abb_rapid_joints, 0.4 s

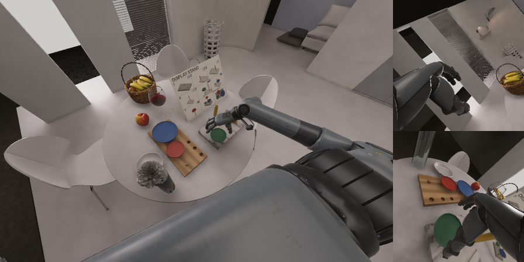R joints -13 65 -7 119 84 -54 -44, 435 -307 862, 4 2 -100, 50 87 4, 96, tips 17 -16 121, 29 109 122, 6 110 123, -18 109 120. L joints 19 42 17 122 46 -67 5, 614 361 1238, 61 -9 -79, -77 19 -61, 60, tips 17 -9 124, 27 -85 125, 6 -85 125, -16 -85 121. Torso joints 706. Base. Head -24 55. Camera 115 -29 1449, 52 -23 -82, -41 -91 0
T_ROB_R: MoveAbsJ [-12.7,64.7,-7.4,119.1,84.2,-53.6,-44.5], vmax, fine, tool0;
T_ROB_R: g_MoveTo 96.0;
T_ROB_R: Set_thumb [16.8,-15.7,120.6];
T_ROB_R: Set_index [29.3,108.6,122.3];
T_ROB_R: Set_middle [5.6,110.1,123.5];
T_ROB_R: Set_ring [-18.2,109.5,119.6];
T_ROB_L: MoveAbsJ [19.1,42.5,17.2,121.6,46.4,-67.3,4.8], vmax, fine, tool0;
T_ROB_L: g_MoveTo 59.8;
T_ROB_L: Set_thumb [17.2,-8.7,123.8];
T_ROB_L: Set_index [27.1,-85.2,124.8];
T_ROB_L: Set_middle [5.6,-84.8,124.6];
T_ROB_L: Set_ring [-16.0,-85.2,121.0];
Set_torso [705.5];
Set_base [0.0,0.0,0.0];
Set_head [-24.3,55.4];

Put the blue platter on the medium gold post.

T_ROB_R: MoveAbsJ [-13.3,64.4,-7.0,120.3,81.9,-52.4,-38.3], vmax, fine, tool0;
T_ROB_R: Set_thumb [17.0,-16.4,120.3];
T_ROB_R: Set_index [29.0,108.2,122.0];
T_ROB_R: Set_middle [5.6,109.3,122.8];
T_ROB_R: Set_ring [-18.6,109.2,120.1];
T_ROB_L: g_MoveTo 60.2;
T_ROB_L: Set_thumb [17.3,-8.7,123.8];
T_ROB_L: Set_index [27.0,-85.4,124.8];
T_ROB_L: Set_middle [5.6,-85.2,124.5];
T_ROB_L: Set_ring [-16.5,-85.7,121.0];
